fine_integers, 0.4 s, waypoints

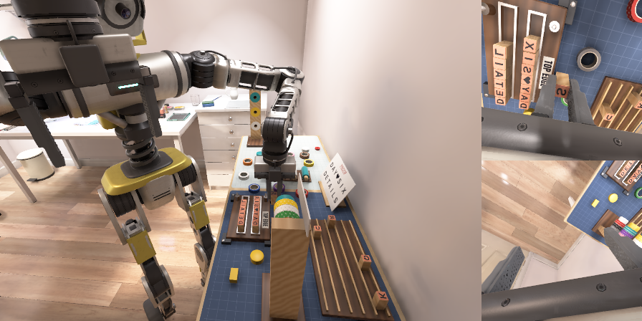R 387 -115 410, 0 0 -100, 0 100 0, 110. L 354 242 98, 1 0 -100, 71 70 1, 17. Base. Camera 708 -143 526, -69 52 -51, 63 78 -5
38698,-11541,41011,-14,-31399,-16,11000,35413,24231,9831,12070,28920,78,1687,0,0,0

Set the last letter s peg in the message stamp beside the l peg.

38694,-11532,41019,-12,-31405,-8,11000,27149,21205,9143,12098,28956,8,0,17,2,0
